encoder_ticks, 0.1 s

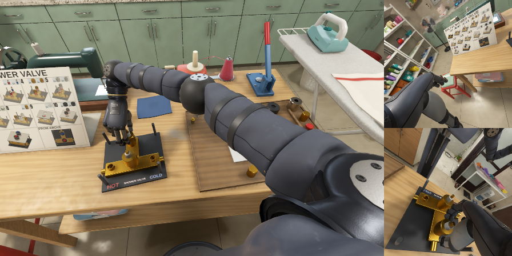R joints 78 2 -86 33 114 -99 -116, 572 -36 84, 0 1 -100, -84 54 1, 42, tips 15 18 124, 24 75 125, 7 75 125, -10 40 66, -22 39 59. L joints -36 62 85 133 85 -105 23, 291 465 314, 0 0 -100, -98 -18 0, 96, tips 15 12 123, 21 -106 124, 4 -106 125, -13 -107 122, -28 -104 102. Torso joints 647. Base. Head -30 50. Camera 117 -39 594, 56 -32 -77, -50 -87 0
2940,2076,1074,2420,3342,918,724,42,15,18,124,24,75,125,7,75,125,-10,40,66,-22,39,59,1636,2756,3016,3567,3017,854,2311,96,15,12,123,21,-106,124,4,-106,125,-13,-107,122,-28,-104,102,647,0,0,2048,1706,2617

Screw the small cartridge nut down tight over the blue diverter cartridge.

2940,2084,1076,2435,3341,929,740,36,15,23,124,24,71,125,7,70,125,-10,40,65,-21,39,58,1636,2756,3017,3568,3017,854,2313,96,15,12,123,21,-106,124,4,-106,125,-13,-107,122,-28,-104,102,647,0,0,2048,1706,2617
